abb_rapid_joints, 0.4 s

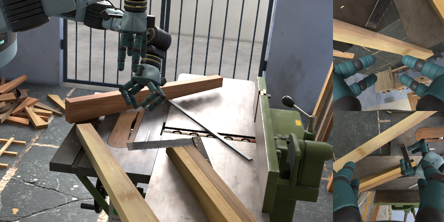R joints 115 28 -97 74 -70 100 137, 529 -142 356, 0 0 -100, 0 100 0, 112, tips 19 -66 131, 19 66 131, -19 66 131, -19 -66 131. L joints 81 10 -83 59 -71 70 10, 543 -71 180, -12 -55 -83, 85 -48 20, 38, tips 19 28 112, 19 -27 112, -19 -27 112, -19 27 112. Torso joints 719. Camera 744 -1552 818, -7 92 -39, 99 11 8
T_ROB_R: MoveAbsJ [115.2,28.0,-97.3,74.4,-69.9,100.4,136.9], vmax, fine, tool0;
T_ROB_R: g_MoveTo 111.7;
T_ROB_R: Set_thumb [18.6,-65.8,131.2];
T_ROB_R: Set_index [18.6,65.7,131.2];
T_ROB_R: Set_middle [-18.6,65.7,131.2];
T_ROB_R: Set_ring [-18.6,-65.7,131.2];
T_ROB_L: MoveAbsJ [81.4,10.5,-83.5,58.9,-71.0,70.4,10.1], vmax, fine, tool0;
T_ROB_L: g_MoveTo 38.3;
T_ROB_L: Set_thumb [18.6,27.5,111.9];
T_ROB_L: Set_index [18.6,-27.0,111.7];
T_ROB_L: Set_middle [-18.6,-27.0,111.7];
T_ROB_L: Set_ring [-18.6,27.3,111.6];
Set_torso [719.4];

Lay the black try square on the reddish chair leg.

T_ROB_R: MoveAbsJ [114.8,28.4,-97.6,75.3,-70.1,99.7,137.2], vmax, fine, tool0;
T_ROB_L: MoveAbsJ [81.0,10.5,-84.0,58.9,-70.9,69.8,9.8], vmax, fine, tool0;
T_ROB_L: g_MoveTo 38.7;
T_ROB_L: Set_thumb [18.6,27.6,112.3];
T_ROB_L: Set_index [18.6,-27.3,111.8];
T_ROB_L: Set_middle [-18.6,-27.3,111.8];
T_ROB_L: Set_ring [-18.6,27.0,111.8];
Set_torso [675.0];
